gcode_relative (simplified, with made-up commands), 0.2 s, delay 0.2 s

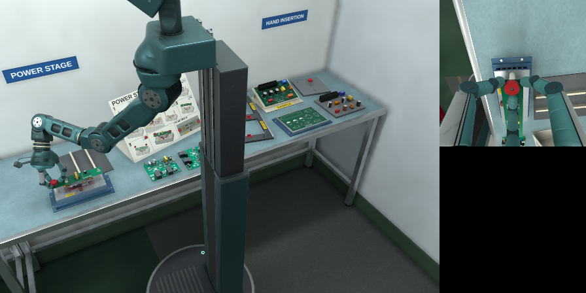R 497 -273 109, 0 0 -100, -46 -89 0, 34, tips 0 -25 153, 21 12 152, -22 13 152. Base. Camera 271 981 1145, -28 -73 -62, -93 37 -1

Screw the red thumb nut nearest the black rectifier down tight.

G91 G1 X0.0 Y0.0 Z0.0 A0.0 B0.0 C0.0 S24.6
M100 (thumb) 0.0 3.9 0.0
M100 (index) -3.3 -1.6 0.0
M100 (middle) 3.2 -1.3 0.1
